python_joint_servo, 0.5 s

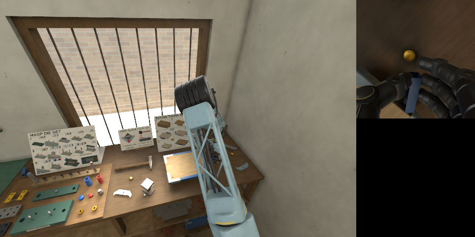R joints -10 44 -39 111 43 39 79, 643 -213 69, 2 -2 -100, -71 -71 0, 8, tips 0 -15 175, 30 10 176, 0 16 178, -30 13 177. Torso joints 478. Base. Head -12 33. Camera 27 185 869, 82 -18 -55, -21 -98 0
arm.servo_j([-0.183, 0.764, -0.687, 1.943, 0.752, 0.681, 1.386])
arm.gripper.move(0.008)
arm.move_thumb(0.000, -0.015, 0.175)
arm.move_index(0.030, 0.010, 0.176)
arm.move_middle(0.000, 0.016, 0.178)
arm.move_ring(-0.030, 0.013, 0.177)
torso.move(0.478)
base.move(0.000, 0.000, 0.000)
head.move(-0.212, 0.584)

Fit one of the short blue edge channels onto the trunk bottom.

arm.servo_j([-0.226, 0.783, -0.718, 1.931, 0.719, 0.701, 1.437])
arm.gripper.move(0.000)
arm.move_thumb(0.000, -0.010, 0.174)
arm.move_index(0.030, 0.011, 0.176)
arm.move_middle(0.000, 0.007, 0.175)
arm.move_ring(-0.030, 0.009, 0.176)
